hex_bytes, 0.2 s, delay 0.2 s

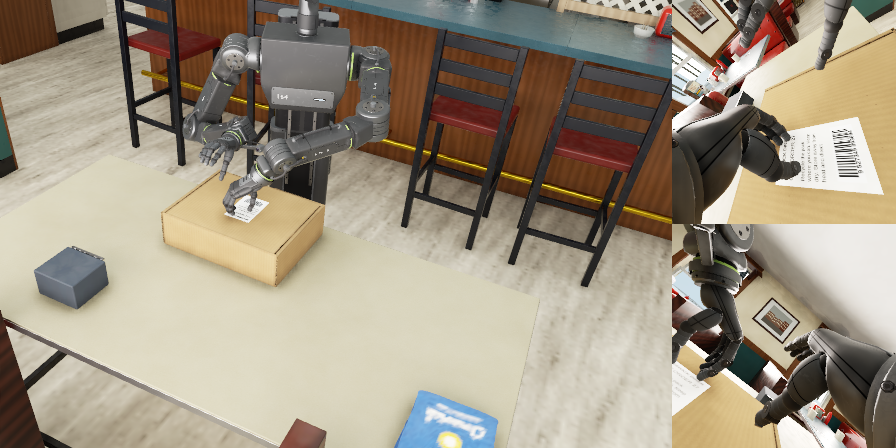R -253 838 1401, -23 60 -76, -19 -80 -57, 81, tips 13 -10 103, 18 89 104, 3 89 105, -10 90 102, -23 85 87. L -174 906 1328, 0 100 5, 99 0 10, 31, tips 12 -18 105, 18 -60 105, 3 -64 106, -10 -62 102, -23 -63 92. Base. Camera 1031, 5 58 82, 100 -9 0

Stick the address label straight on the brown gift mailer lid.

6E68E488682980D7FE0008008008008008008008008008008008008008008008008158148458008008009F8800800800800800800800800800800800800800800800800800800
